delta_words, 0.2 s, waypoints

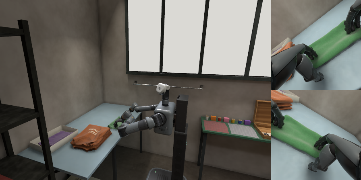R -132 857 1763, -11 98 -15, -94 -5 34, 61, tips 17 8 124, 27 85 125, 6 86 125, -16 85 121. L -191 857 1582, -4 100 8, 94 6 -34, 61, tips 17 -8 123, 27 -85 125, 6 -86 125, -16 -86 121. Base. Camera 1680, 0 26 97, 100 1 0

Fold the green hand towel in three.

R right 14 down 2 near 5 tipaway 0 close 1t501500500i500500500m500498500r500500500 L right 13 down 2 near 4 ccw 1 close 1t500500500i500500500m500500500r500500500 B500500500
